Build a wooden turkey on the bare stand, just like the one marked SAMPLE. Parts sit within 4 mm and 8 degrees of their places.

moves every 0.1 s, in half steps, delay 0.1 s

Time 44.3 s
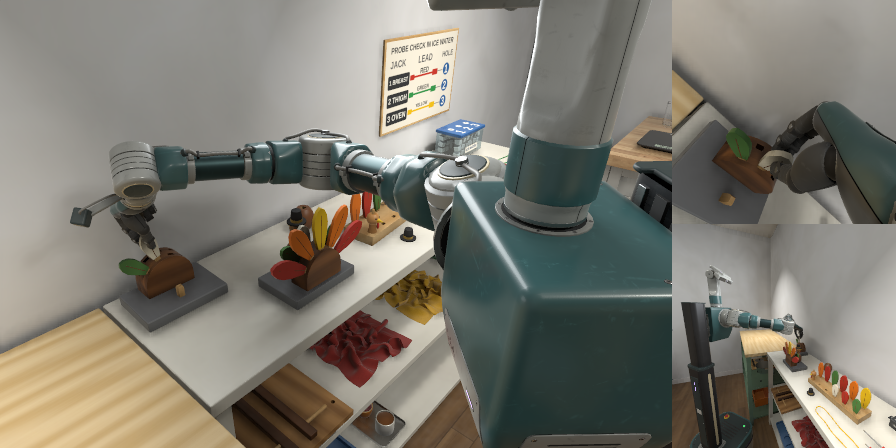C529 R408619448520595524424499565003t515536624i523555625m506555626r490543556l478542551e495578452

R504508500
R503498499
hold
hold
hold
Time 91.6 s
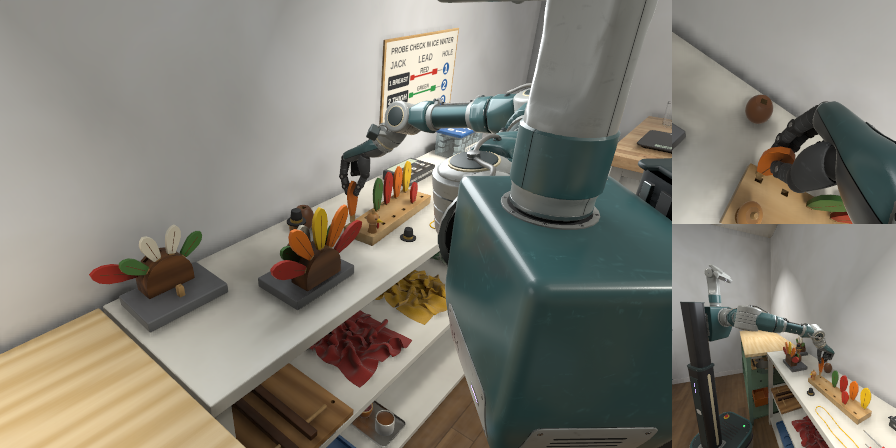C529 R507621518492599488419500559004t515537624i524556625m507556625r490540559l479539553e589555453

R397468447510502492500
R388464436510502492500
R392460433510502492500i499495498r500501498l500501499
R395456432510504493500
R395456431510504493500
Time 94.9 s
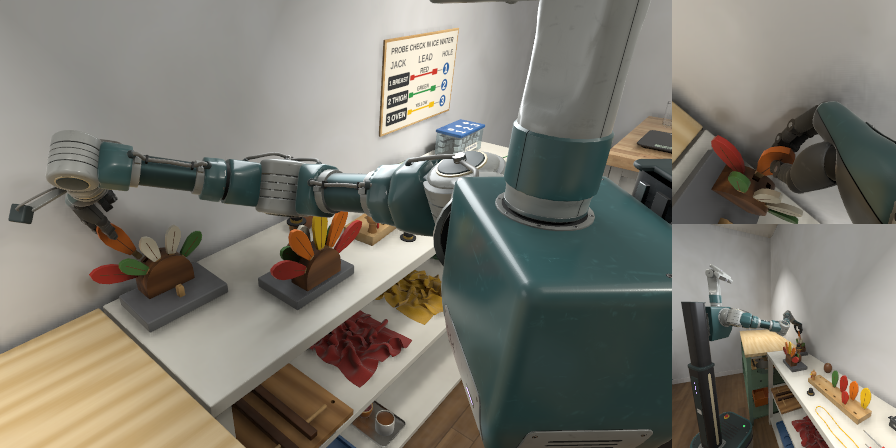C529 R394610442525592530425499566003t516537624i524556625m507556625r490543556l478542551e478584435

R505498498500500500500
hold
hold
hold
R504500500499498497500
R506504501498496495500
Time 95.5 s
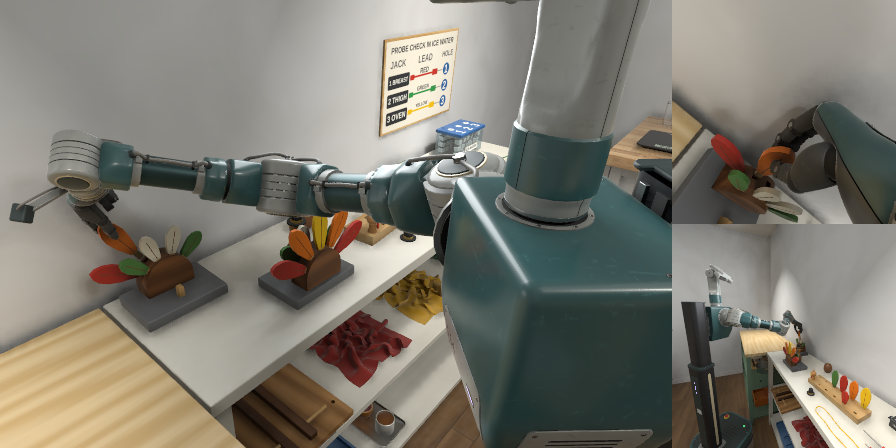C529 R394610442525592530425499567003t516537624i524556625m507556625r490543556l478542551e478584436

R505508502498496495500
R505510502
R507510503
R508508501
R508508501
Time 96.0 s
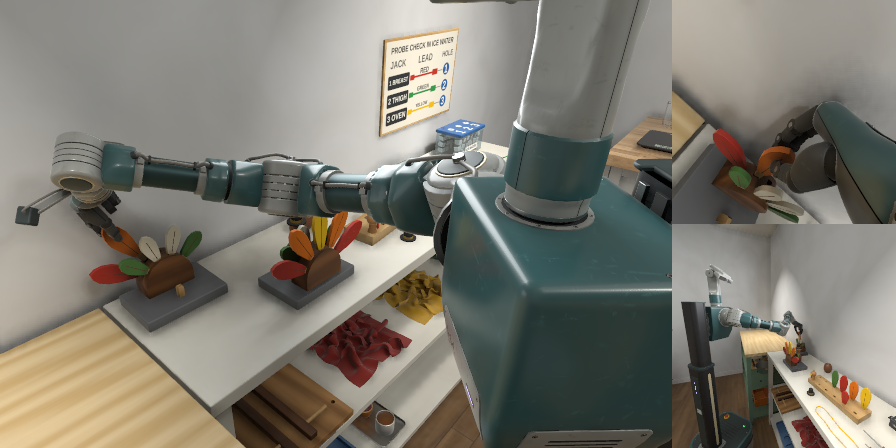C529 R395612443527592529424502565003t516537624i524556625m507556625r490543556l478542551e480585437

R506508501
R505508502
R505508502
R507508503
R507508503
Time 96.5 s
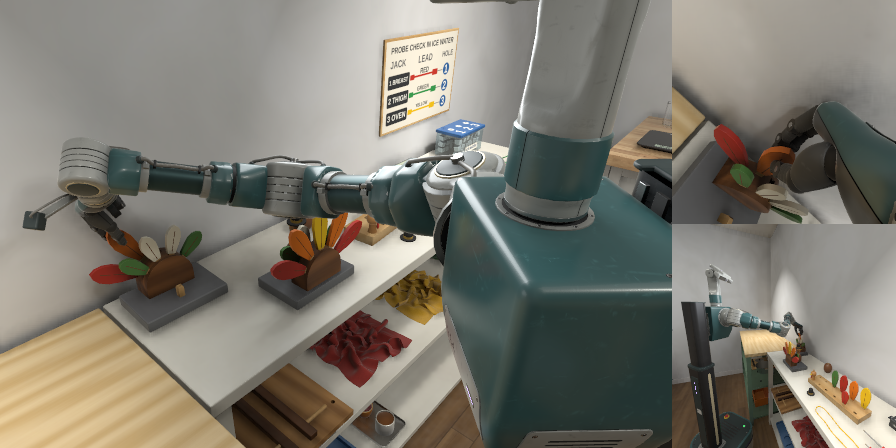C529 R396615444527592529424502565003t516537624i524556625m507556625r490543556l478542551e481586438

R507508503
R508508501
R506506501
hold
hold
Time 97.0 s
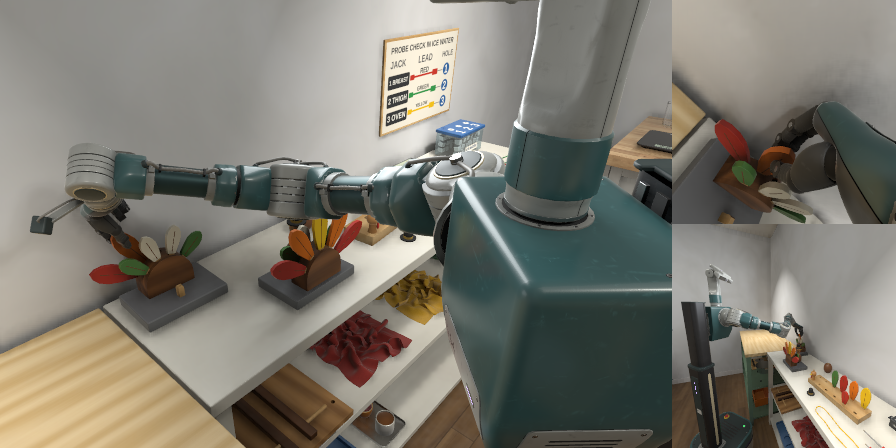C529 R397617445527592529424502565003t516537624i524556625m507556625r490543556l478542551e482587438

R501498498
hold
hold
R503498497
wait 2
Rt501506498i499497499m499497499
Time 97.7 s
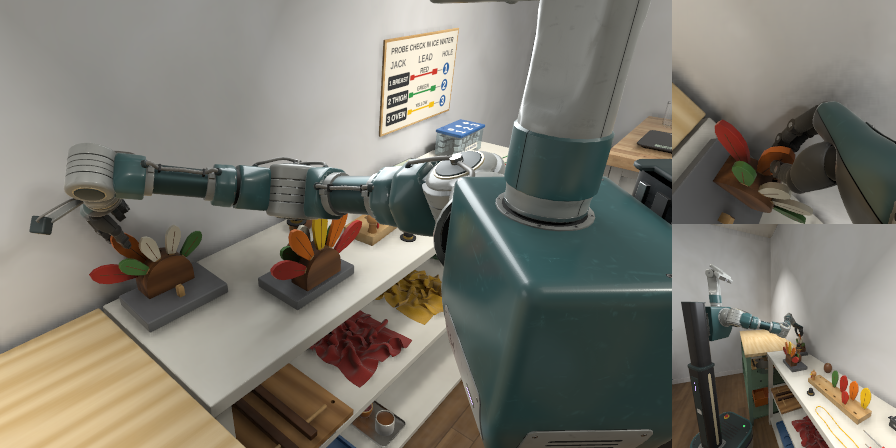C529 R397617445527592529424502565003t516537624i524556625m507556625r490543556l478542551e482587438

Rt500501500i500499500m500499500
Rt500499500i500501500m500501500
Rt500499500i500502500m500502500
Rt500498500i500503500m500503500
Rt500498500i500503500m500503500
Rt500492500i500507500m500508500r500498502l500499501
Rt500492500i500508500m500508500r500499504l501498505
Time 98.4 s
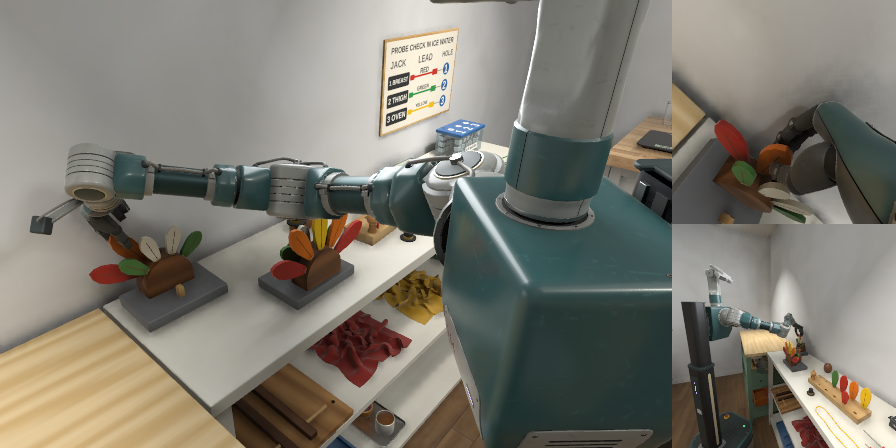C529 R397617445527592529424502565011t515534624i524560625m507560625r490543556l478542551e482587438

Ri500506500r500499503l500499503
Rr500499506l501499505
Rl500500503
Rr500499505l500500502
Rr500500502l500500502
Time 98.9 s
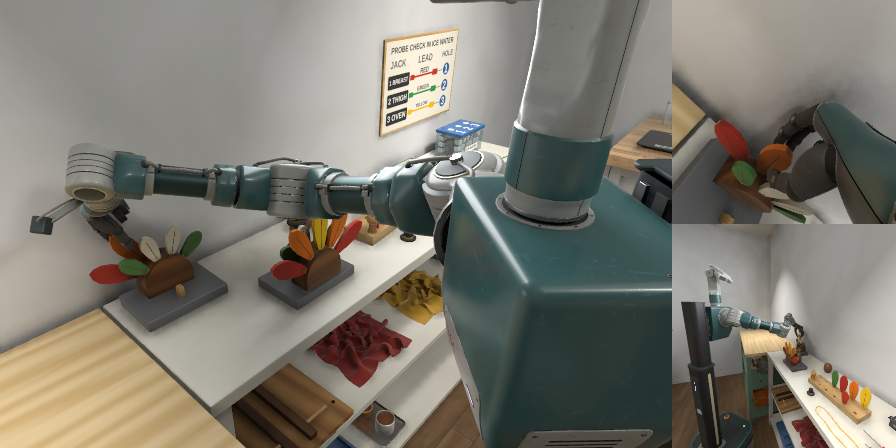C529 R397617445527592529424502565025t515527624i524567625m507567625r490540563l478540557e482587438

R502496496r500500502
R499488493
R491474487l501499501
R493462486
R506460496
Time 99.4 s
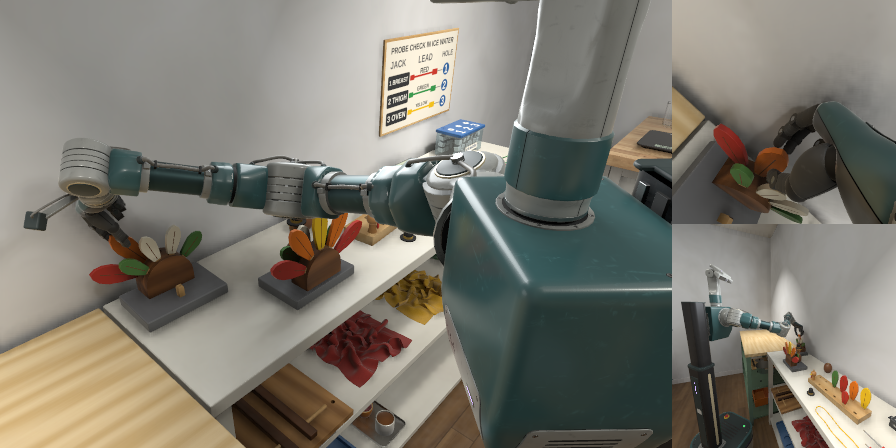C529 R396612443527592529424502565025t515526624i524567625m507567625r490540566l479539559e480585437

R531466519
R564480549501498498500
R589494571
R602502579501498498500
R604502580503498499500
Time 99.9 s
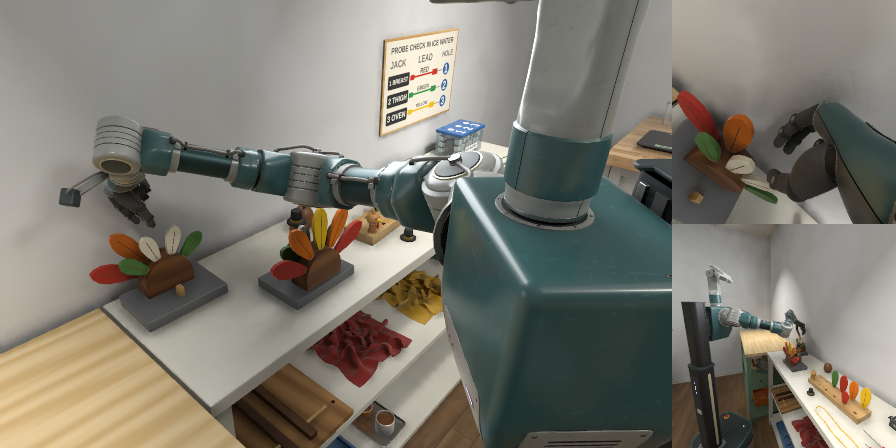C529 R409608454527591530423502564025t515526624i524567625m507567625r490540566l479539559e489584446

R604502580503498497500e611470570
R603502582
R603504582
R603502582501498498500
R603502582
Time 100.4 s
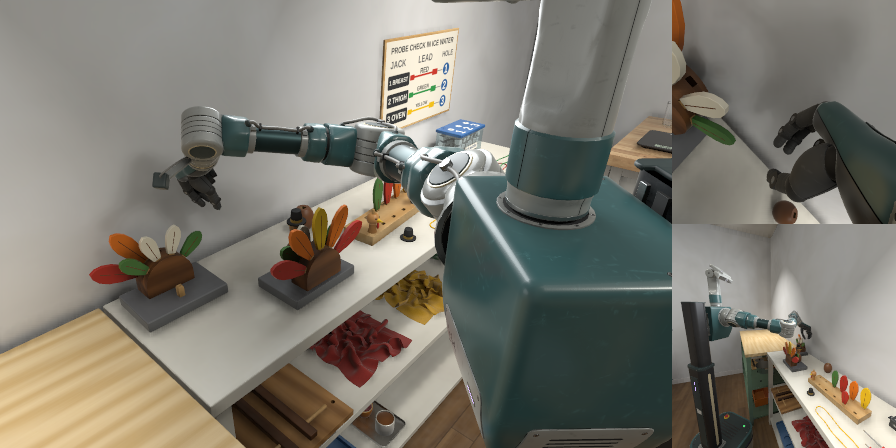C529 R436610476528591532422502563025t515526624i524567625m507567625r490540566l479539559e519576464

R604502580501498498500
R604502580501500498500
R603502582503500499500e595400488
R603502582503498499500
R605502583501498498500
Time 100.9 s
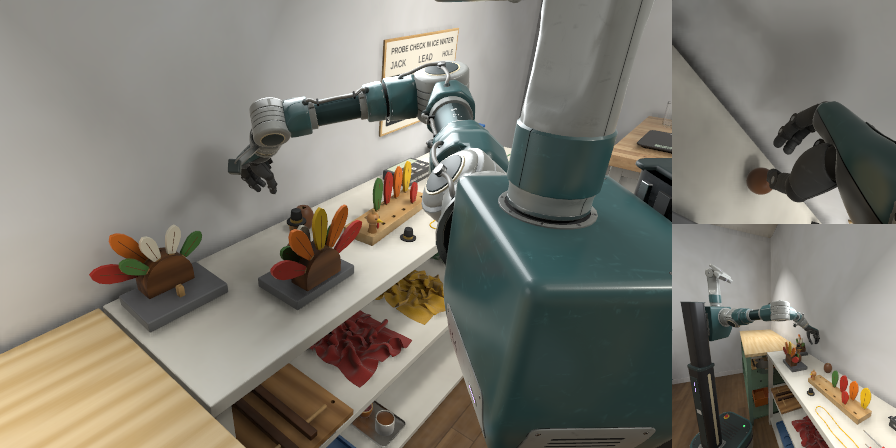C529 R465611500529589534421502562025t515526624i524567625m507567625r490540566l479539559e552546465

R605502583501498498500
R604502585
R603504582503498499500
R603504582
R602504581503498499500
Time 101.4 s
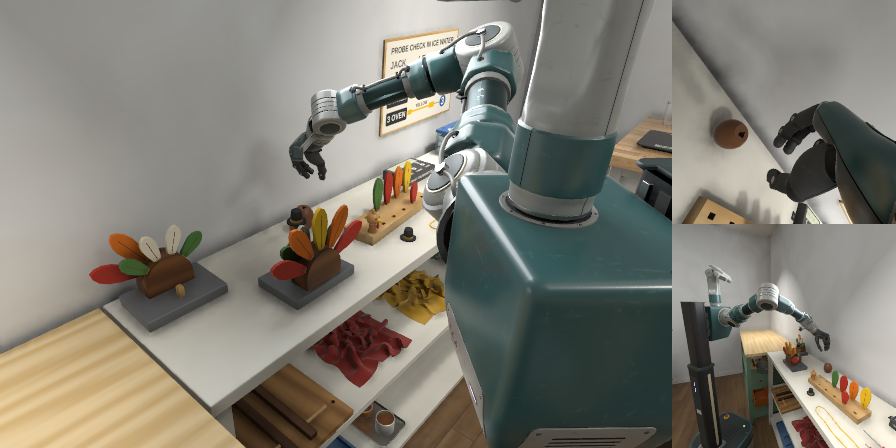C529 R493612522530589535421503561025t515526624i524567625m507567625r490540566l479539559e567533458

R602502581
R602502581503498497500e521500492
R603502582e517510497
R603504582e516522503
R603502582503498499500e521540507
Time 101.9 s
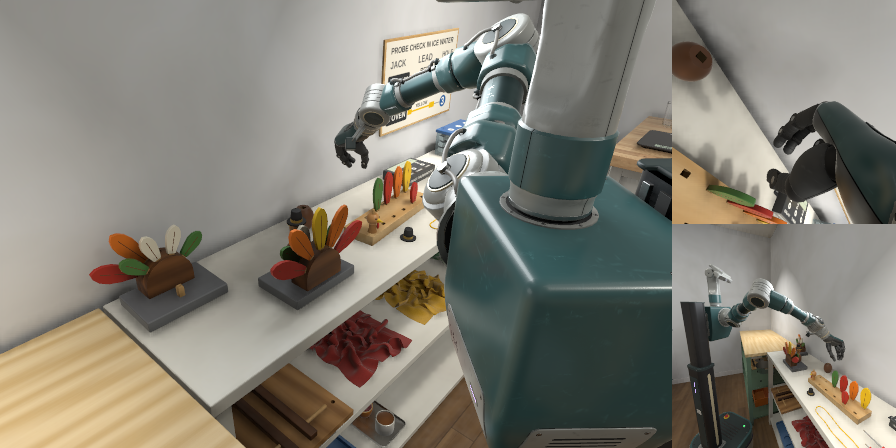C529 R517613542530588537420503560025t515526624i524567625m507567625r490540566l479539559e572531455

R602502581503498497500e527564512
R600504580503498497500
R600504580
R590508574503498497500
R574514560
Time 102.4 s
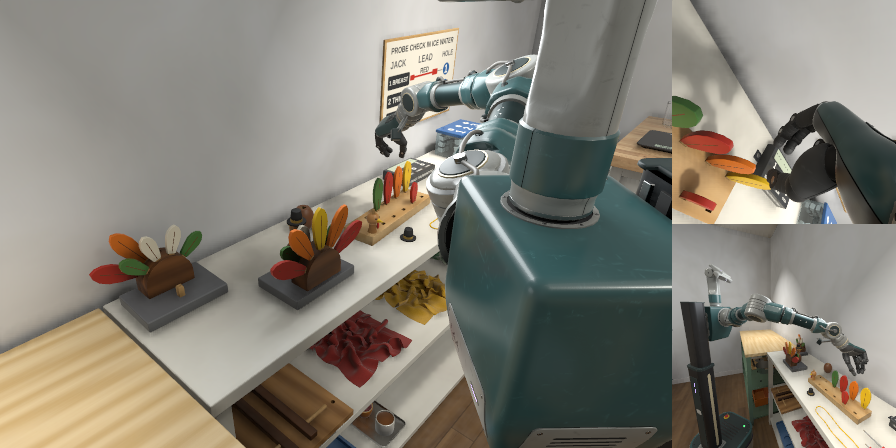C529 R543614563530587538419502559025t515526624i524567625m507567625r490540566l479539559e579547457

R548518539503498497500
R522518519503498497500
R505514502
hold
R498500495
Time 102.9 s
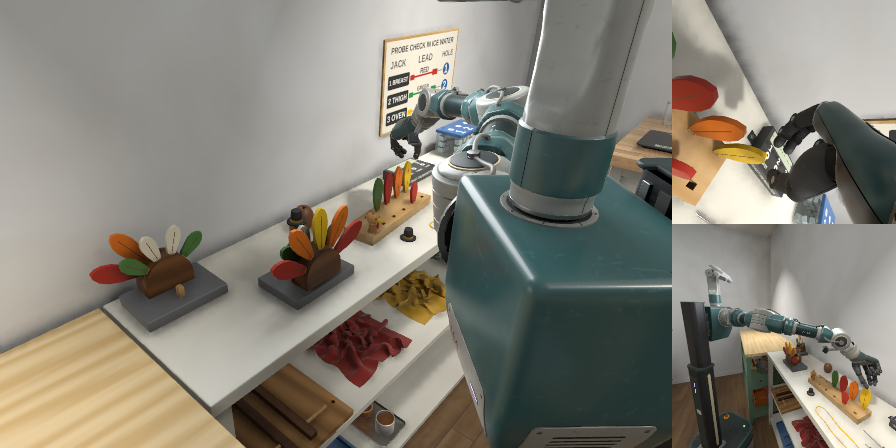C529 R552619571531586540418503558025t515526624i524567625m507567625r490540566l479539559e577560460

hold
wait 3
R494500493
hold
hold
hold
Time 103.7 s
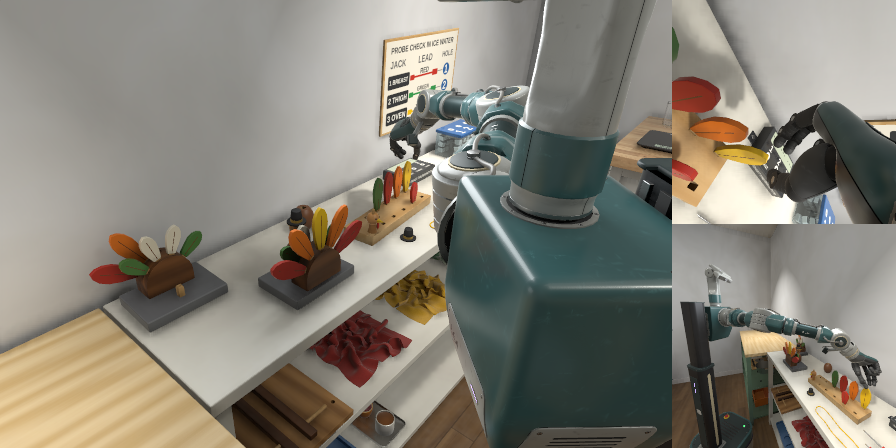C529 R552619571531586540418503558025t515526624i524567625m507567625r490540566l479539559e577560460

R498506495t500505500i500495500m500495500
R496516494
R496530494t500505500i500495500m500495500
R496540494t500504500i500495500m500495500
R497542492t500504500i500495500m500495500
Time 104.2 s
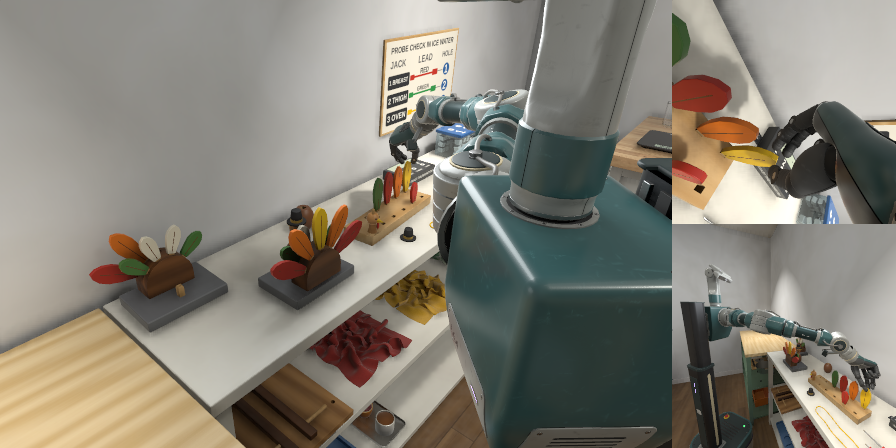C529 R552625571531586540418503558014t515532624i524561625m507561625r490540566l479539559e576563461

R499534493498500499500t500504500i500495500m500495500
R499518493t500504500i500494500m500495500
R498506495t499504500i500494500m500495500
Rt500501500i500499500m500499500
Rt501506498i499498499m499498499r500500499
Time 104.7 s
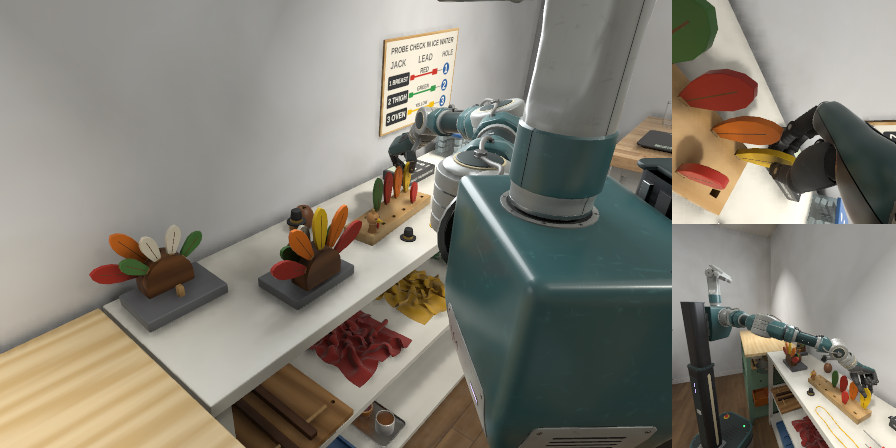C529 R552630571531586540418503558005t515535625i525555626m507555626r490540566l479539559e575565461

Rt501511496i498497498m499497497r500500497l500500498
R498498495t501513496i498494498m499495497
R498492495t501511496r500500497l501500497
R498482495t501511497i499493498m500494498r500500497
R499464493i499493497r500500497l501501498
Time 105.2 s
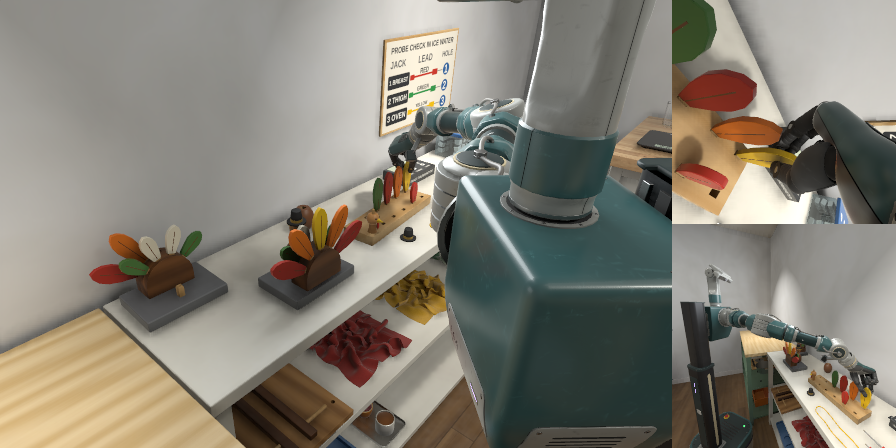C529 R552628571531586540418503558004t515537624i523555626m506555625r490540562l479539556e575565461

R498444490r500500497l500500498
R498420486
R494402480t502512496r500500497l500500498e510444492
R491386472e516436485
R486380467e513432482
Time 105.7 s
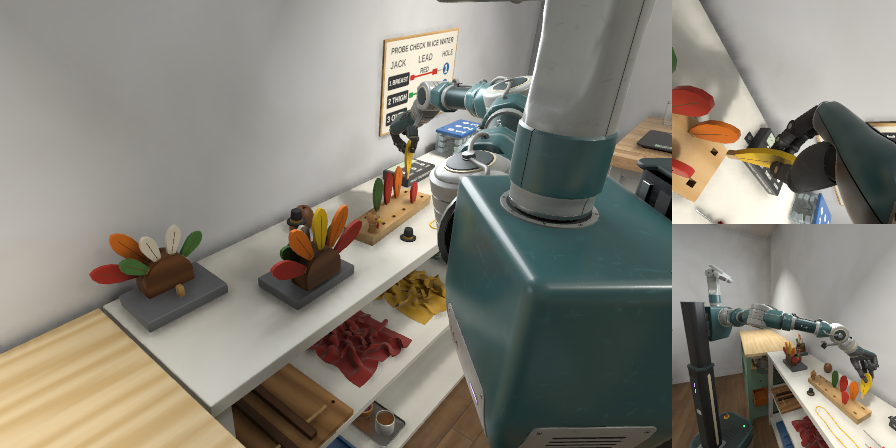C529 R551611568532586540418503558003t515536624i524555625m507555626r491540559l479540554e579555459

R473392457i499494498r499501498l500501498
R454416446499502502500
R429448433
R411472420m499494497r500502499l500501499
R399486413500502500500
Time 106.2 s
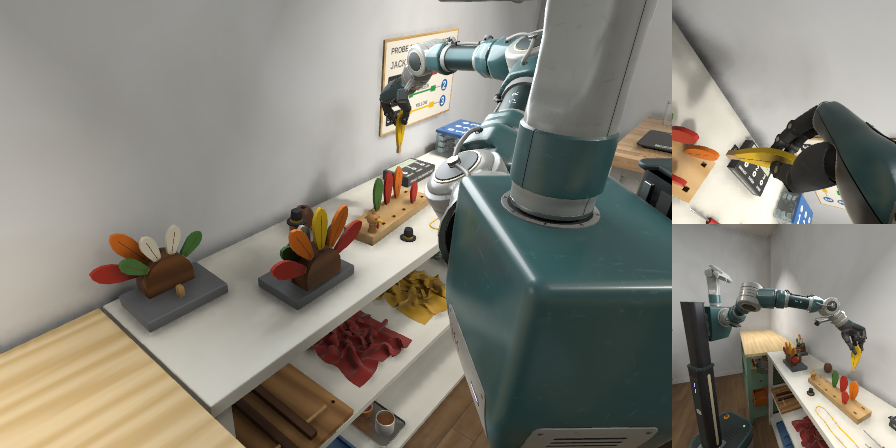C529 R538589553531586539419503559003t515537624i524555626m507555626r490541556l478541551e583531450

R398490410
R398490410e454430481
R400490411501502503500e448438483
R398490410e448450489
R398492410499504502500e451464496
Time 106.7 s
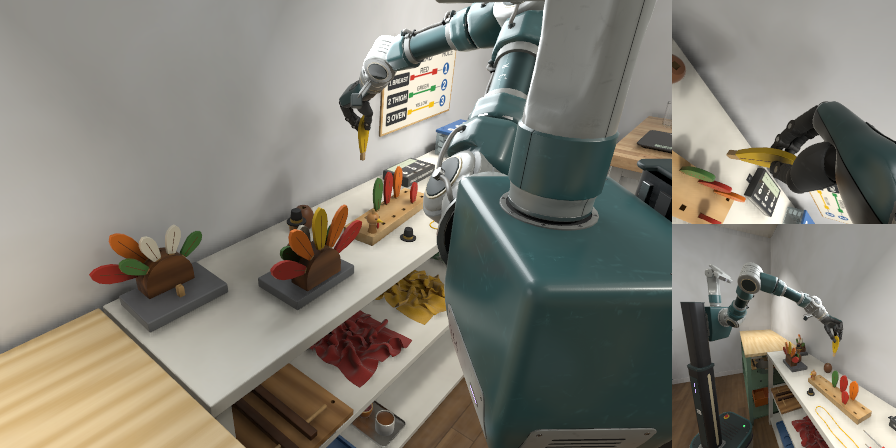C529 R512586531532586540420502560003t515537624i524555626m506555625r490542556l478542551e572513444

R400492411e453476501
R400492411e467502516
R399490413500502500500e466512522
R400490415
R397494418499502502500
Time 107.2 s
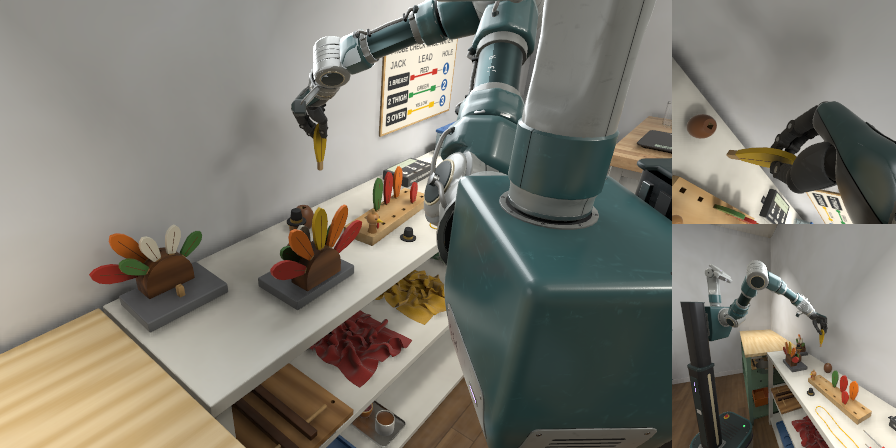C529 R488584511533586539422501562003t515537624i524555626m506555625r490542556l478542551e564510445

R394496419499502502500
R393500421e413506518
R393500421500502500500
R393498421
R393496421499502502500e395502494
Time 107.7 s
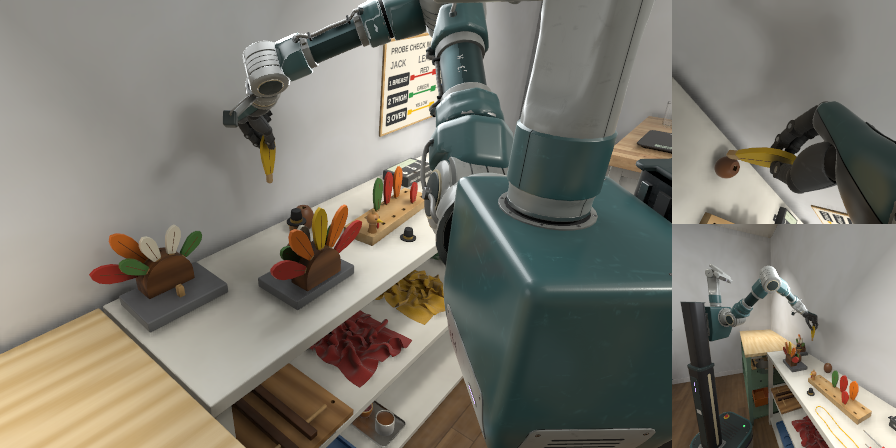C529 R460584491533586539423501563003t515537624i524555626m506555625r490542556l478542551e544511449

R395498422499502502500e391494479
R394496419e389498469
R394496419e394516476
R395498422501502503500e398532482
R400502426e400542483
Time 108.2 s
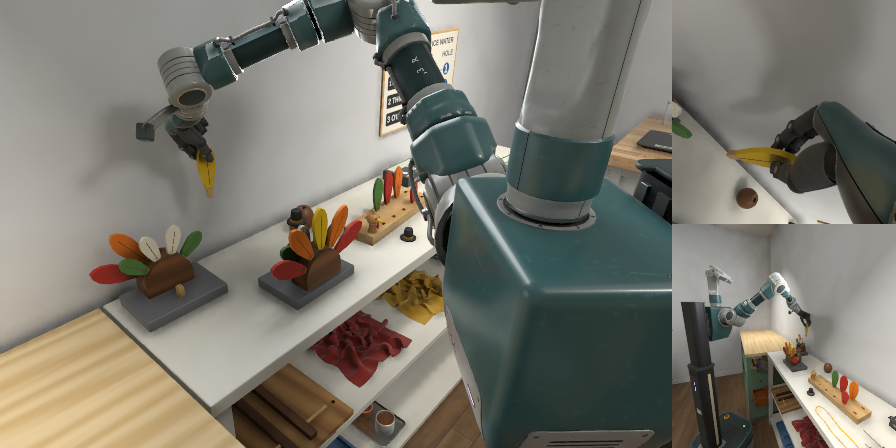C529 R429583469534586538424501565003t515537624i524555626m506555625r490542556l478542551e511513443

R404512430e403550480
R419540441e412550476
R438568459
R459582470500500500500
R476580480
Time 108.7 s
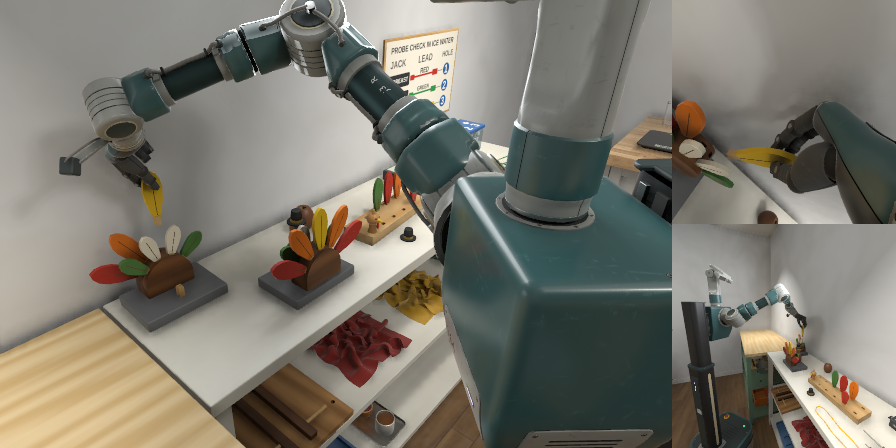C529 R410593457534586538424500566003t515537624i524555626m506555625r490542556l478542551e492522437

R491558487
R500530496499498502500
R503508497
hold
hold
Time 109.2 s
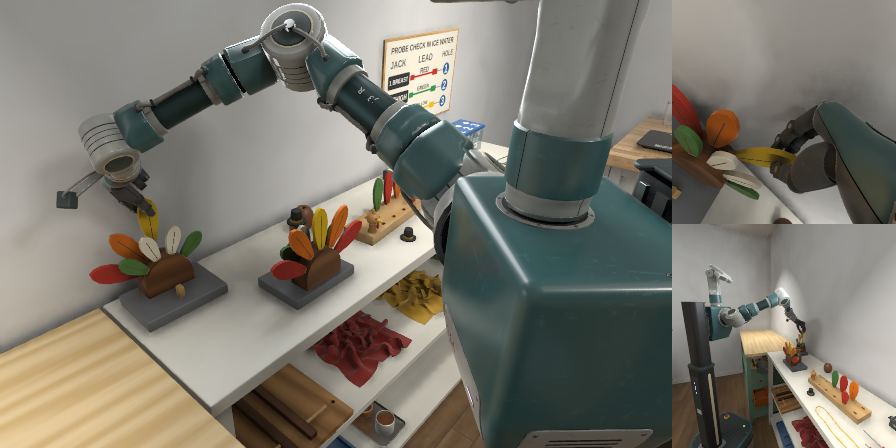C529 R408604456533586538424500565003t515537624i524555626m506555625r490542556l478542551e486527435

hold
hold
hold
R504498500
R506498501
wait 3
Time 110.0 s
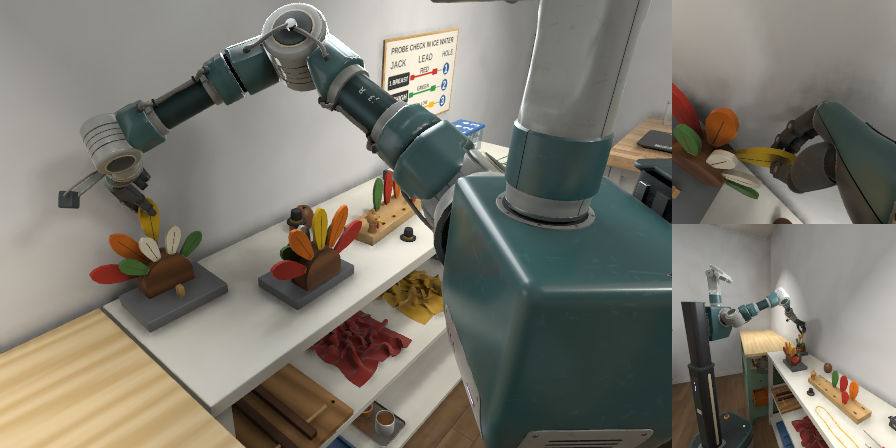C529 R408604456533586538424500565003t515537624i524555626m506555625r490542556l478542551e486527435

R503502503501504498500
R503506508502506496500
R502506505502506496500
hold
hold
hold
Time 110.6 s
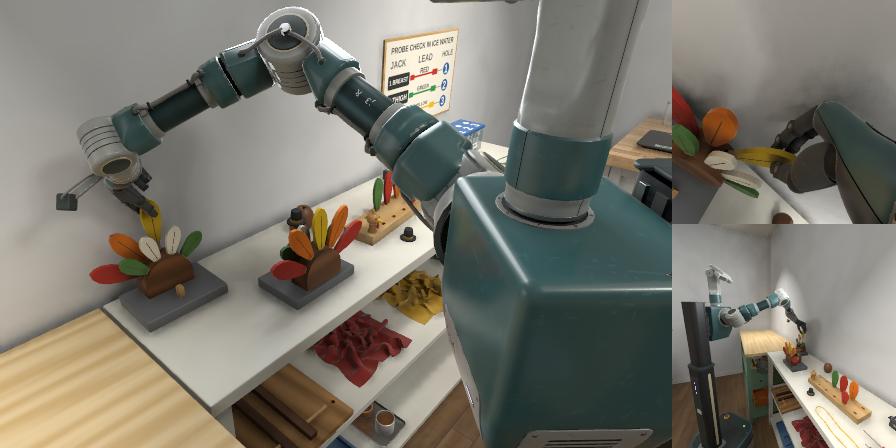C529 R408605457537585538427502568003t515537624i524555626m506555625r490542556l478542551e485528434

hold
R503500499499498502500t501511496i498493497r500501500
hold
R503504497
R502508496
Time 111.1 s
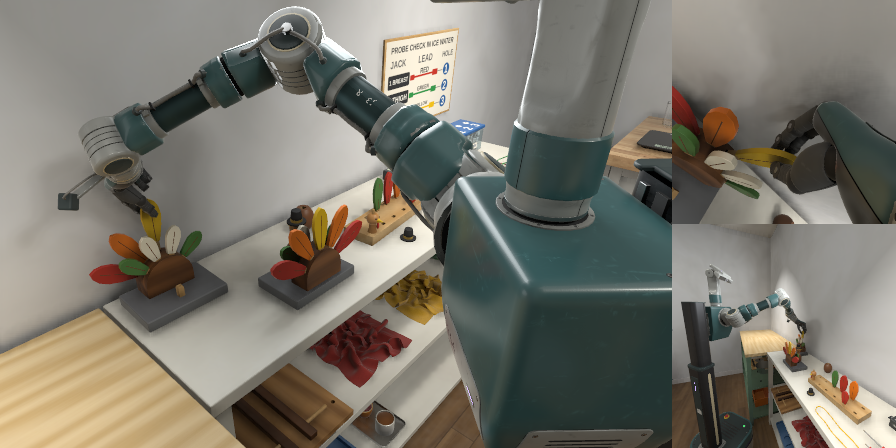C529 R408606457535586538426501567003t515536624i524555625m506555625r490543556l478542551e485528435

R502510496
R503510499
R503498499
hold
hold
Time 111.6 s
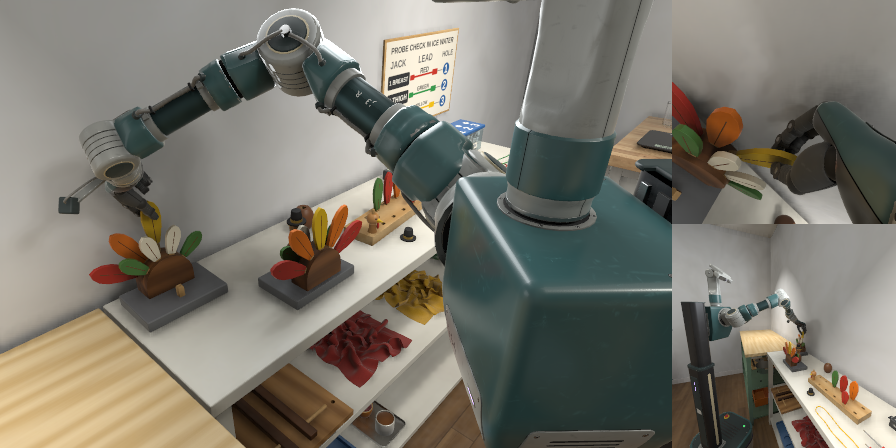C529 R408606457536586538426501567003t515536624i524554625m506554625r490543556l478542551e485529435

hold
R504496495
hold
hold
R503494499
R503492499
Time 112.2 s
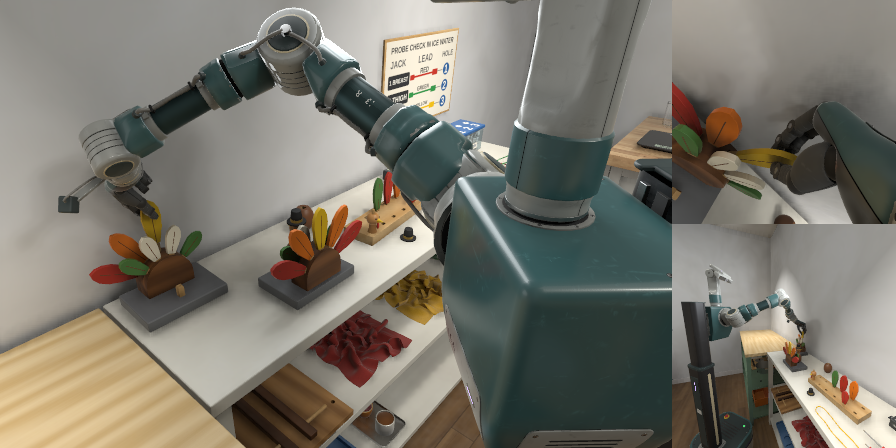C529 R408606457536586538426501567003t515536624i524554625m506554625r490543556l478542551e485528435

R503490497
R503492497
hold
R501496498
hold
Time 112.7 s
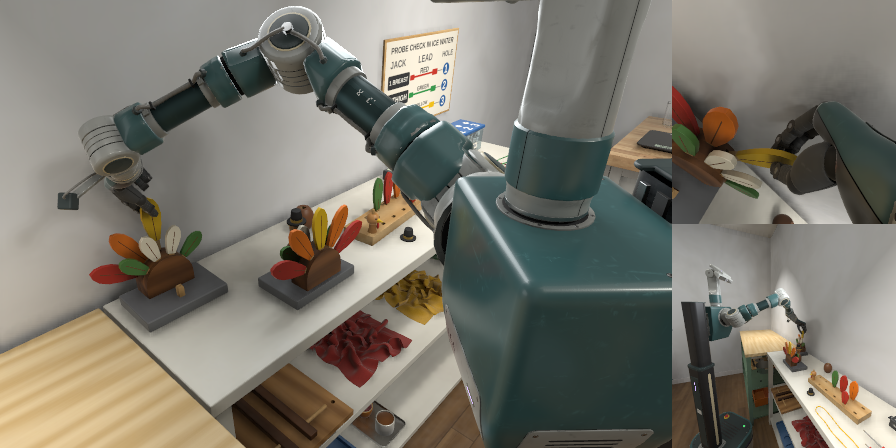C529 R408605457536586538426501567003t515536624i524554625m506554625r490543556l478542551e485528435

hold
R503498497502500501500
R503500499504504502500
R503502499504506502500
R503506499
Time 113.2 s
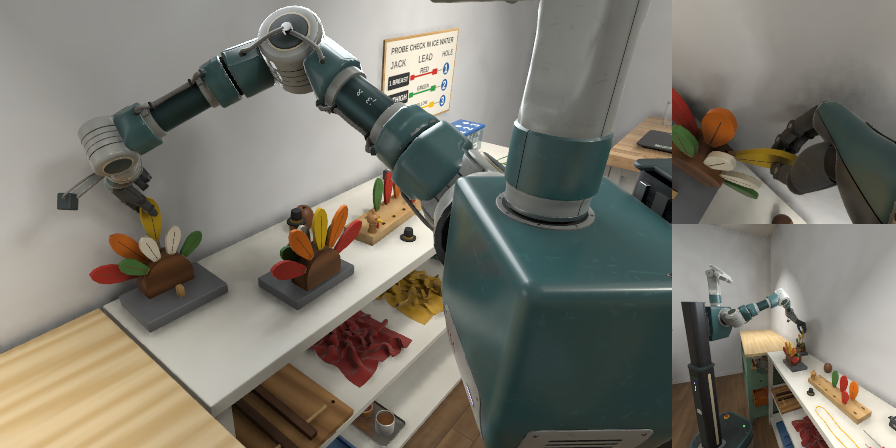C529 R408605457535585538427500568003t515536624i524554625m506554625r490543556l478542551e485528434

R503508499
R503510499
R503510497
R503510497
R503510497
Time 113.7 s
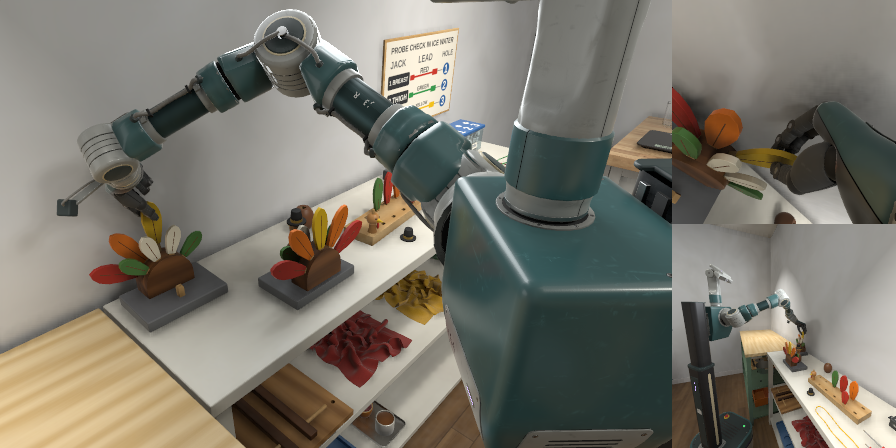C529 R408608457536585538428500569003t515536624i524554625m506554625r490543556l478542551e484529434

R503510499
R503510499
R503510499
R503510497
R502510496
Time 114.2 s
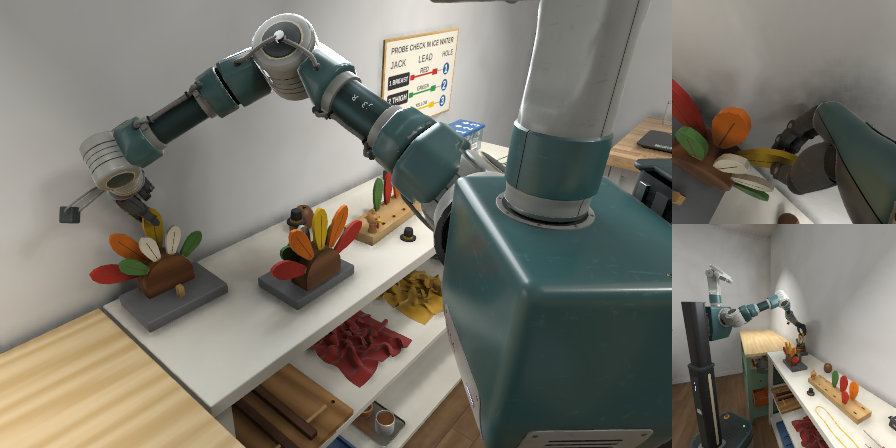C529 R408611458536585538428500569003t515536624i524554625m506554625r490543556l478542551e483530434

R502508496
R503498497
R503498499
hold
hold
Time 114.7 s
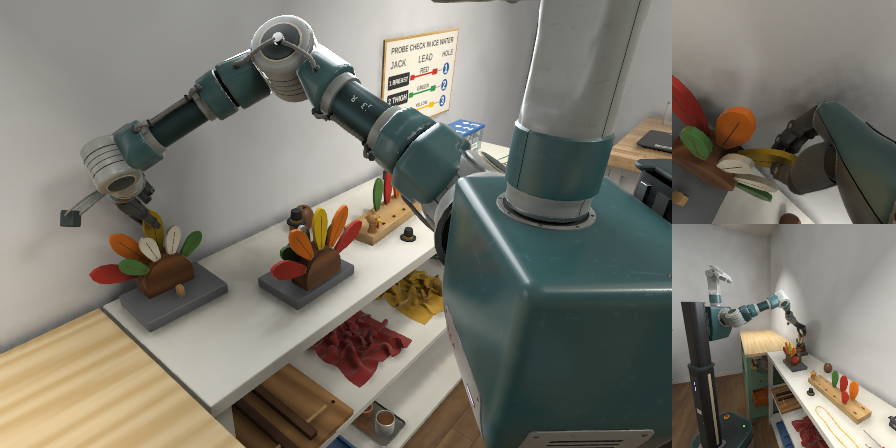C529 R408612458536585538428499569003t515536624i524554625m506554625r490543556l478542551e483531434

Ri499495498
hold
Ri499495499
Rt501506499i499498500m500498499
Rt500499500i500500499m500501500
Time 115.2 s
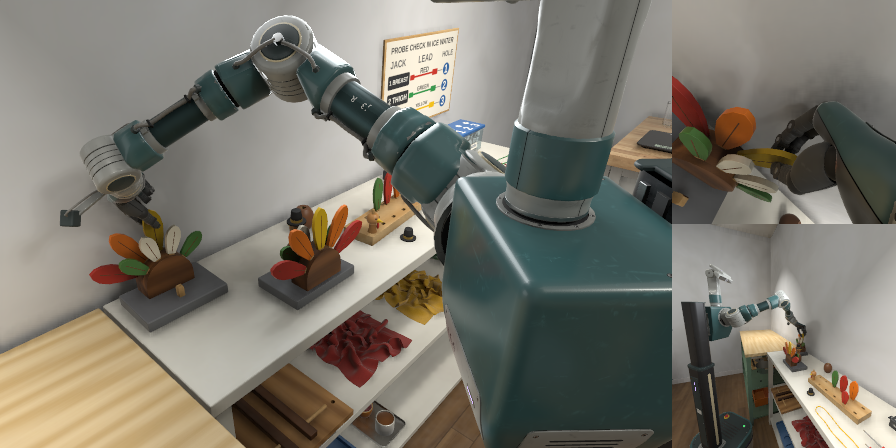C529 R408612458536585538428499569004t514536624i524555626m506555625r490543556l478542551e483531434

Ri500501499
Rt500498500i500502500m500502500
Rt500498500i500502500m500502500
R503498497t500497500i500503500m500503500
Rt501492500i500510500m500510500r500500503l500499501
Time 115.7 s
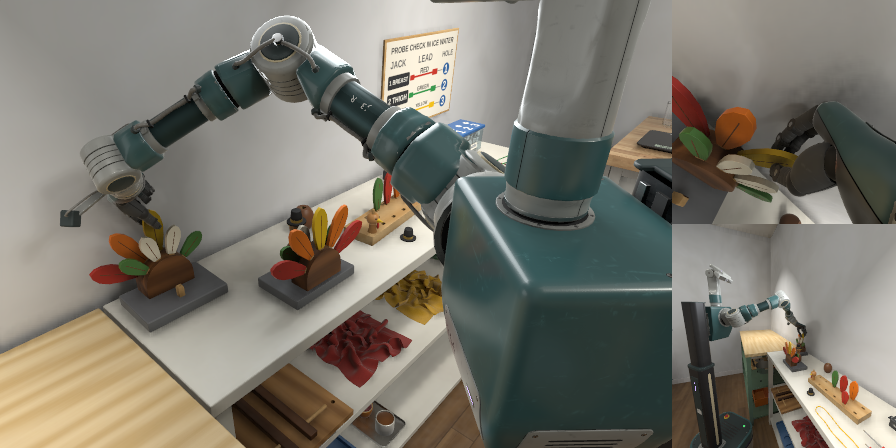C529 R408612458536585538428500569010t514533624i524557625m506558625r490543556l478542551e483531434

Rt501494500r500499504l500498505
Rm500507500r500496505l500499504
Rr500498505l500499503
Ri500501500r500500504l501498503
Rr500501503
